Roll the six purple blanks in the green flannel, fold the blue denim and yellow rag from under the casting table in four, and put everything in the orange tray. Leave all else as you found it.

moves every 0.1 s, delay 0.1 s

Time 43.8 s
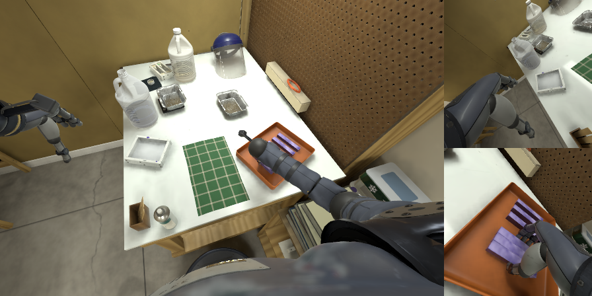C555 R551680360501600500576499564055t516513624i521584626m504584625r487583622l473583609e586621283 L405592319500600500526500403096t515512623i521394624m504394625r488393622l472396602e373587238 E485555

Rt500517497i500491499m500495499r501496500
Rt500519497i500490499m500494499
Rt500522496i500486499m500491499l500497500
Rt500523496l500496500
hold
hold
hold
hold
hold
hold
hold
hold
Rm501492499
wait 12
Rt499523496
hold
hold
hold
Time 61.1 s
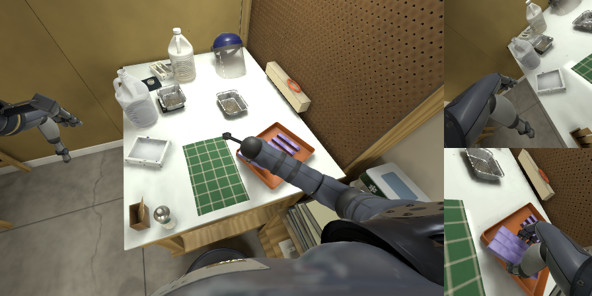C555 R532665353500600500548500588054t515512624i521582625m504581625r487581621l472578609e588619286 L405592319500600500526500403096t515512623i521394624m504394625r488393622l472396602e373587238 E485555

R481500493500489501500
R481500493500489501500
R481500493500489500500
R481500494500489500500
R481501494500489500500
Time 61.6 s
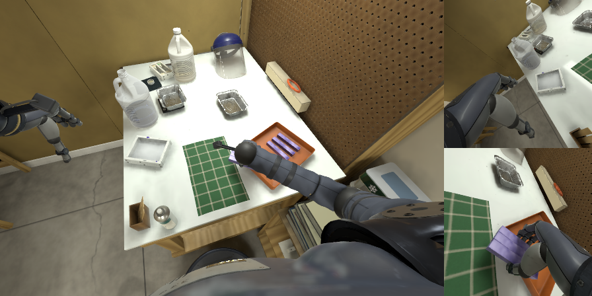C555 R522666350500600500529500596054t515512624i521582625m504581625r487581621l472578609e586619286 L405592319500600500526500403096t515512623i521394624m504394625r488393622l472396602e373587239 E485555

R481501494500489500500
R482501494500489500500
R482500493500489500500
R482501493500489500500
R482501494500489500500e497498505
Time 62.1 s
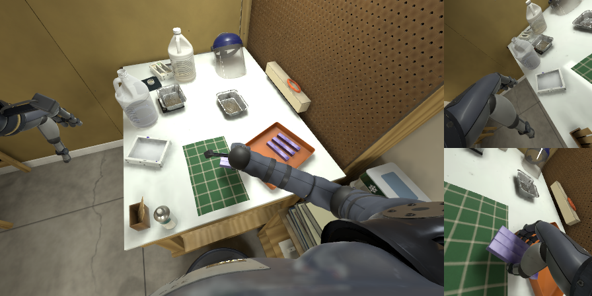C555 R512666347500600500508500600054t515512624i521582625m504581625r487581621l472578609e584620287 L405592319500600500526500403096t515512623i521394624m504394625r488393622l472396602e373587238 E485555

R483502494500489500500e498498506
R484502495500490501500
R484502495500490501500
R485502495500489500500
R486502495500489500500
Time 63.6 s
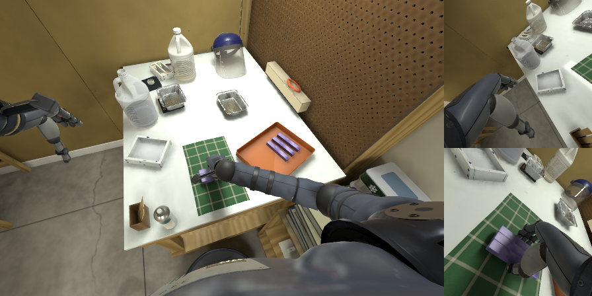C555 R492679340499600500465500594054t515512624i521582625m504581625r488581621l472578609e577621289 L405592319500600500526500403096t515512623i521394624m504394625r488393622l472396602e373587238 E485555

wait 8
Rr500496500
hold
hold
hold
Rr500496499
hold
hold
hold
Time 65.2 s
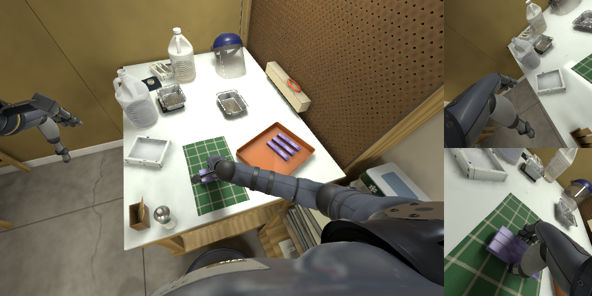C555 R492679340499600500465500594054t515512624i521582625m504581625r487581621l472578609e577621289 L405592319500600500526500403096t515512623i521394624m504394625r488393622l472396602e373587238 E485555

hold
Rr500497500
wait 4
R500501500
R500504500
R500505500
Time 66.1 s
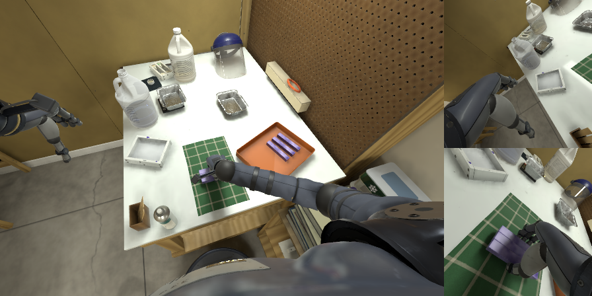C555 R492680340499600500465500594054t515512624i521582625m504581625r487581621l472578609e577621289 L405592319500600500526500403096t515512623i521394624m504394625r488393622l472396602e373587239 E485555

R500504499
R500503499
R500502500t501527495
R500502500e500498503
hold
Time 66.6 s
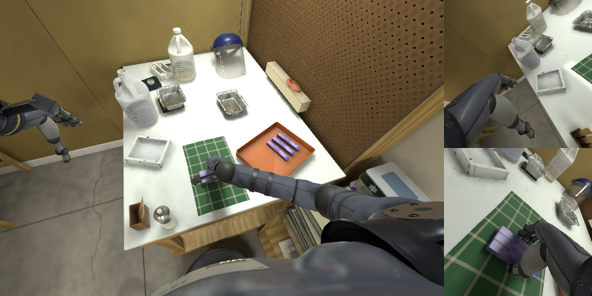C555 R492682340499600500465500594054t515512624i521582625m504581625r487581621l472578609e576621289 L405592319500600500526500403096t515512623i521394624m504394625r488393622l472396602e373586239 E485555

R501501500
hold
hold
R500501500
hold
hold
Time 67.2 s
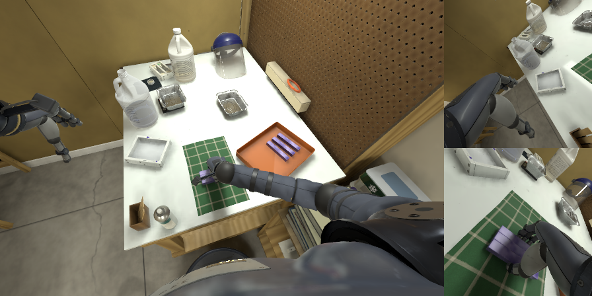C555 R492683340499600500465500594054t515512624i521582625m504581625r487581621l472578609e576621289 L405592319500600500526500403096t515512623i521394624m504394625r488393622l472396602e373587239 E485555

hold
Rt500517498i500491499m500495499r500498500
Rt500503500i500498500m500499500r500499500
Rt500499500i500501500m500501500r500501500l500501500
Rt500498500i500503500m500503500r500503500l500503500
Rt500497500i500504500m500504500r500504500l500505500
Rt500494500i500506500m500506500r500507500l500509500
Rt500493500i500506500m500506500r500507500l500512499
hold
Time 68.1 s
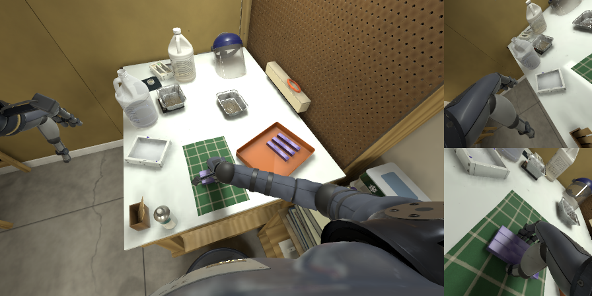C555 R492683340499600500465500594066t515506625i521588625m504587625r487587622l472586609e576621289 L405592319500600500526500403096t515512623i521394624m504394625r488393622l472396602e373587238 E485555

Rt500498500
hold
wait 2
R500493500t500499500i500501500m500502500r501502500l500501500
R500485500t500496500i500504500m500505500r501505500l500503499
R500477500
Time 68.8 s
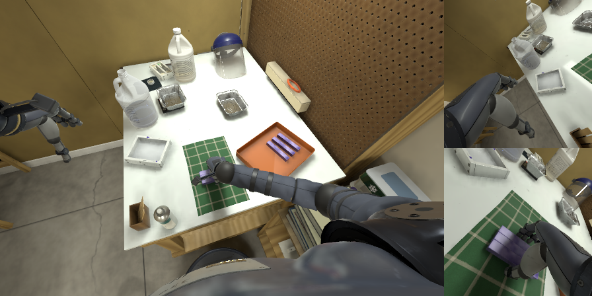C555 R492681340499600500465500594073t515502625i521591625m504591625r487591622l472593608e577621290 L405592319500600500526500403096t515512623i521394624m504394625r488393622l472396602e373587238 E485555

R502473500500501500500t500496500i500504500m500504500r500504500l500504498
R509473504500506499500t500493500i500507500m500507500r500507500l500506497
R517477508500512499500t500496500i500504500m500504500r500504500l500504498
R525482512500514500500t500492499i500508499m500509500r500507500l499509496
R531486514500513500500t500496499i499504500m500505500l499506497e517493501
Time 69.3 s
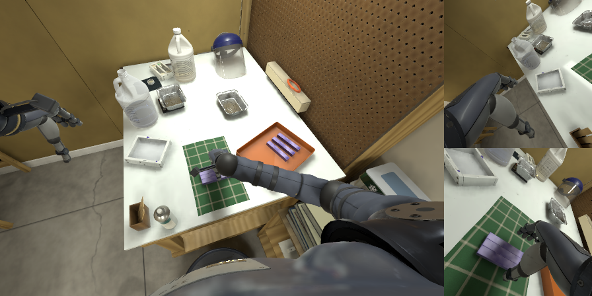C555 R497668342500600500476500597090t515494625i522599625m504599625r488599622l473597606e580619291 L405592319500600500526500403096t515512623i521394624m504394625r488393622l472396602e373587239 E485555

R535490516500512500500t500490497i500510497m500510498r500511498l500508495
R536492517500512500500t500498499i500502500m500503500r500504500l500504498
R535496516500513499500t500493497i500506497m500507498r500507497l500506496
R534498516500514499500m500504498
R534500516500515500500t500496498
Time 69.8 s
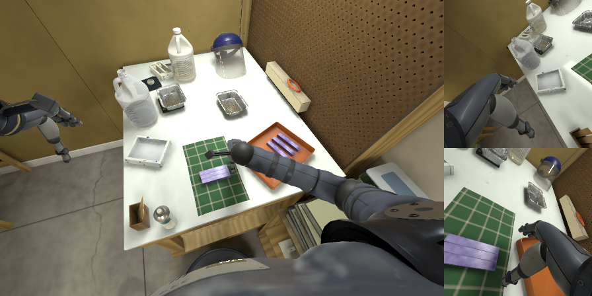C555 R515663351500600500499500600096t515486622i521608623m504609624r488609620l473604602e589616290 L405592319500600500526500403096t515512623i521394624m504394625r488393622l472396602e373587238 E485555

R534500516500515500500l499504498e511494499
R535500517500515500500
R535500517500515500500
R535501517500515500500l500502498
R535501517500514499500
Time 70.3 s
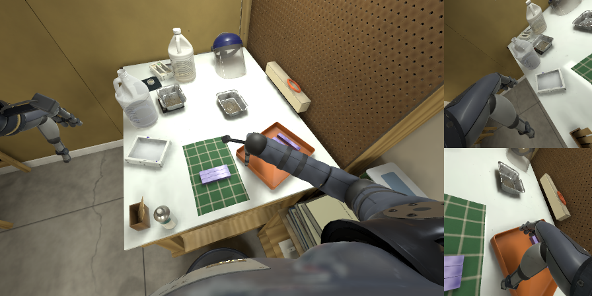C555 R533664360500600500527500596096t515483621i521611622m504611622r488612618l472608600e594613289 L405592319500600500526500403096t515512623i521394624m504394625r488393622l472396602e373587238 E485555

R535500516500514499500
R535500516500515500500
R534501516500515500500e505495503
R533501516500515500500e504495504
R533501516501515500500e501496504
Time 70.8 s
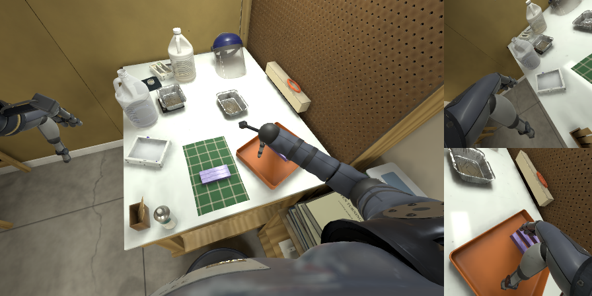C555 R552664369500600500552500585096t515483621i521611621m504611622r488612618l472609599e597611290 L405592319500600500526500403096t515512623i521394624m504394625r488393622l472396602e373587239 E485555

R532501516501515499500e500497504
R531502515500514499500
R530504514500513500500
R527510512500510500500
R523516511500507500500
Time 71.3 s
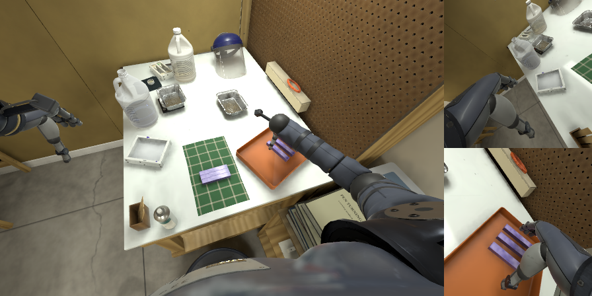C555 R569666377500600500572500569096t515483621i521611621m504611622r488612618l472609599e596610292 L405592319500600500526500403096t515512623i521394624m504394625r488393622l472396602e373587238 E485555

R517516508500505499500
R511513505501504499500
R505507502
hold
hold
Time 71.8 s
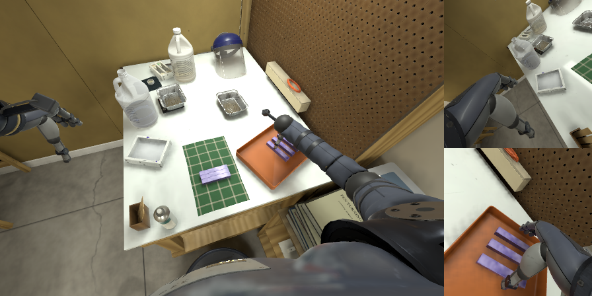C555 R576672380500600500577499564096t515483621i521611621m504611622r488612618l472609599e594611293 L405592319500600500526500403096t515512623i521394624m504394625r488393622l472396602e373587238 E485555

hold
R500502500
R500503500
R500505500
R500506500
R500506500
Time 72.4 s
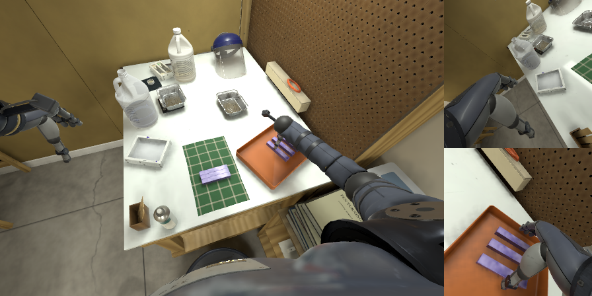C555 R576674380501600501577499564096t515483621i521611621m504611622r488612618l472609599e593611293 L405592319500600500526500403096t515512623i521394624m504394625r488393622l472396602e373587238 E485555

R500505500
R500505500
R500506499499500501500
R500506499
R500506500500500500500
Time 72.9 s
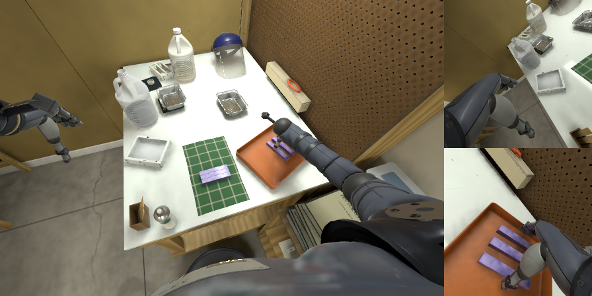C555 R576677380500600500577500564096t515483621i521611621m504611622r488612618l472609599e592612293 L405592319500600500526500403096t515512623i521394624m504394625r488393622l472396602e373587239 E485555

R500506500
R500505500
R500505500
R500506500
R500506500
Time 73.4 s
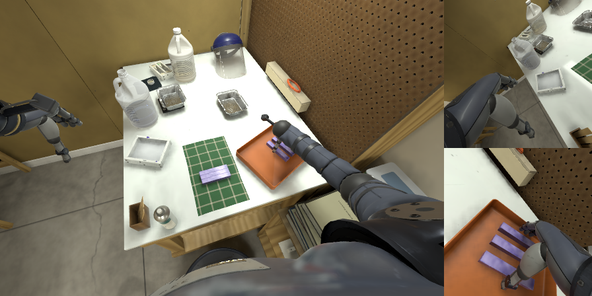C555 R576680380500600500577500564096t515483621i521611621m504611622r488612618l472609599e591613293 L405592319500600500526500403096t515512623i521394624m504394625r488393622l472396602e373587239 E485555

R500505500
R500503500
hold
hold
Rt500503502i500497502m500497502r500498502l500496503
Rt500511504i500489504m500488503r500490503l500490507
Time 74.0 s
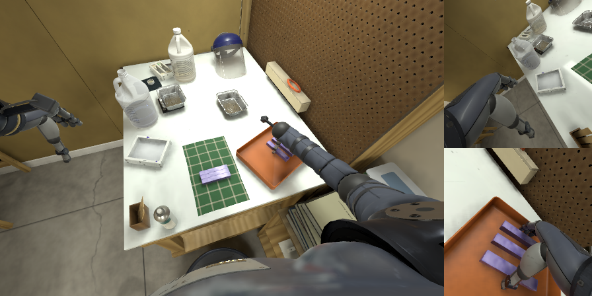C555 R576682380500600500577500564096t515483621i521611622m504611622r488612618l472609599e590613293 L405592319500600500526500403096t515512623i521394624m504394625r488393622l472396602e373587239 E485555

R500500500t500512504i500487504r500489503
Rt500512502i500488502m500489501r500489501l500493504
Ri500490500m500488500r500488500l500495502
Rt500503500i500489500m500488500r500488500l501492503
Rt500504500i500488500m500488500r500487500l500499501
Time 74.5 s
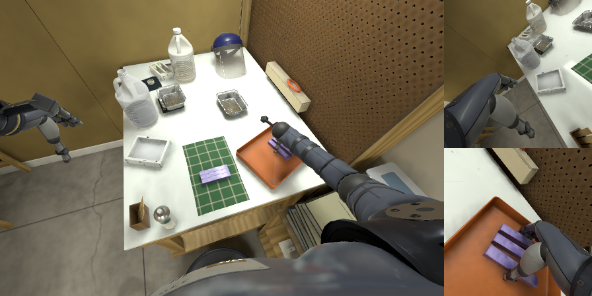C555 R576682380500600500577500564081t515497624i521593625m504594625r488595621l472597606e590613293 L405592319500600500526500403096t515512623i521394624m504394625r488393622l472396602e373587239 E485555

Rt500512500i500488500m500488500r500487500l500496502
Ri500489500m500488500r500488500l500489502
Rt500511500i500495500m500495500r500495500l500489502
Rt500511500i500496500m500496500r500496500l500492501
Rt500504500i500498500m500499500r500496500l500492500
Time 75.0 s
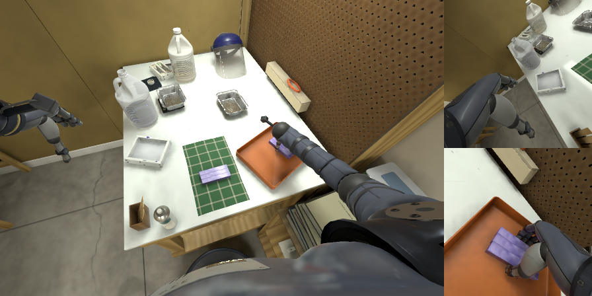C555 R576682380500600500577500564057t515507625i521580625m504580625r488580621l472584609e590613293 L405592319500600500526500403096t515512623i521394624m504394625r488393622l472396602e373587239 E485555

Rt500513499i500493499m500497499
Rt501522497i500488498m500494498r500497500
Rt501526497i500487498m500493499r500497500
Rt501528496i500484498m501491499l500498500
Rr500496499l500497500
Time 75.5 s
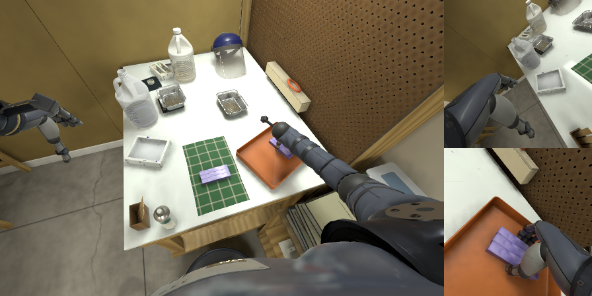C555 R576682380500600500577500564054t516509625i521579626m504578626r488578622l472575609e590613293 L405592319500600500526500403096t515512623i521394624m504394625r488393622l472396602e373587239 E485555

hold
Rm500491498
Rr500497500
Ri499485497
hold
hold
Rr500496499
Rt500528495
hold
hold
Rt500528496
hold
hold
Rr501497500
Rt499528496
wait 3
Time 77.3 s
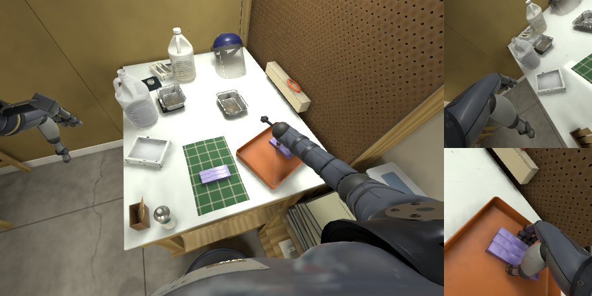C555 R576682380500600500577500564054t515509624i521578625m504578625r488578622l472574609e590613293 L405592319500600500526500403096t515512623i521394624m504394625r488393622l472396602e373587239 E485555

Rt500528496
hold
hold
hold
hold
hold
Ri500485498
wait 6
Rt501528496
hold
hold
hold
hold
hold
Rr500496499
hold
hold
R500495500r500497500
R500489500
R500481500
R499477499e510492501
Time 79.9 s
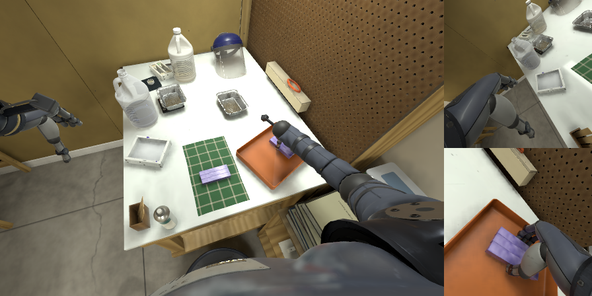C555 R576678380500600500577500564054t515509624i521578626m504578625r488578622l472574609e592612292 L405592319500600500526500403096t515512623i521394624m504394625r488393622l472396602e373587238 E485555

R496474498500497500500r500496499
R492474497500494500500
R485478493499492500500
R479483490499491500500
R475488488500491500500
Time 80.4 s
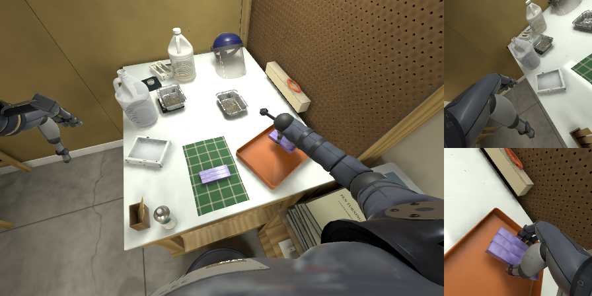C555 R570666377500600500570500572054t515509624i521578626m504578625r488578621l472574609e597610292 L405592319500600500526500403096t515512623i521394624m504394625r488393622l472396602e373587238 E485555

R474491488500491500500
R474495488500490500500
R475498488500489501500
R475500488500489501500
R474500488500489500500e500501500
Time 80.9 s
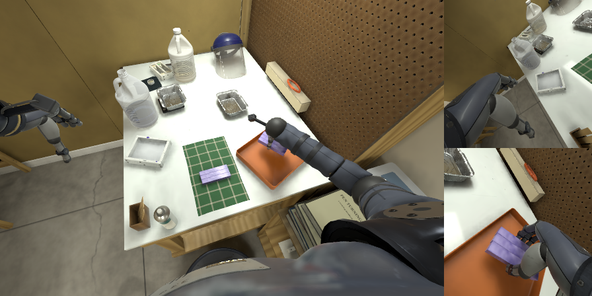C555 R556664371500600500555500584054t515509624i521578626m504578625r488578621l472574609e597611289 L405592319500600500526500403096t515512623i521394624m504394625r488393622l472396602e373587238 E485555

R473500488500489500500
R473499488500489500500
R473499487500489500500
R473500487500489500500
R472500487499489500500
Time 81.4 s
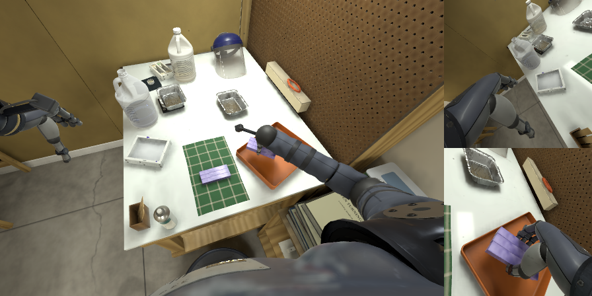C555 R542664364500600500537500593054t515509624i521578626m504578625r488578621l472574609e595612289 L405592319500600500526500403096t515512623i521394624m504394625r488393622l472396602e373586238 E485555

R472500487499489500500t501528496
R472500487500489501500
R472500487500489501500e494502501
R472500487500489500500e494502503
R473500487500489500500e492503503
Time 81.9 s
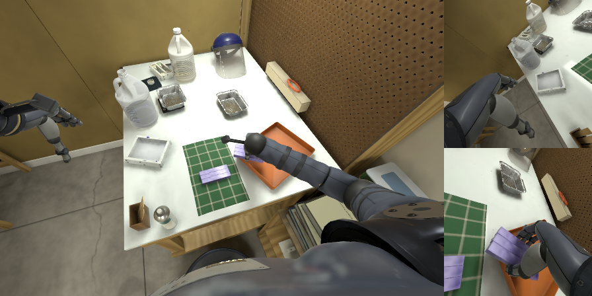C555 R526664357500600500517500599054t515509624i521578626m504578625r488578621l472574609e591615290 L405592319500600500526500403096t515512623i521394624m504394625r488393622l472396602e373587238 E485555

R473501487500489500500e492504501
R473501488500489501500e491503502
R474500488500489500500
R474501487500489500500
R475501488500489500500
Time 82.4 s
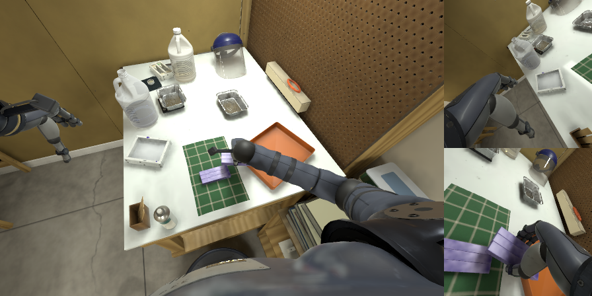C555 R512665350500600500496500600054t515509624i521578626m504578625r488578621l472574609e587617290 L405592319500600500526500403096t515512623i521394624m504394625r488393622l472396602e373587238 E485555

R476501489500489500500i499485497
R476501489500489501500
R477502489500490501500
R477505489500491500500
R478510489500491500500
